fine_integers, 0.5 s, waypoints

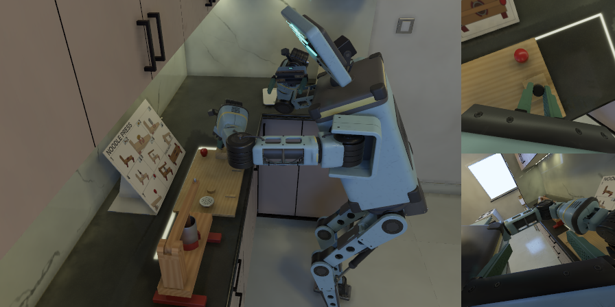R 304 -1 353, 9 96 -27, 98 -14 -16, 110. L 566 -5 74, 30 -16 -94, -45 -89 1, 21. Base. Camera 109 1307 931, 26 -80 -55, -96 -28 -3
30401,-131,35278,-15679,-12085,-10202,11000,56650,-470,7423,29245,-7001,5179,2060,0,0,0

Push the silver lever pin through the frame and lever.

30403,-132,35287,-15676,-12084,-10206,11000,56648,-470,9950,29247,-6997,5170,31,-10,-9,0
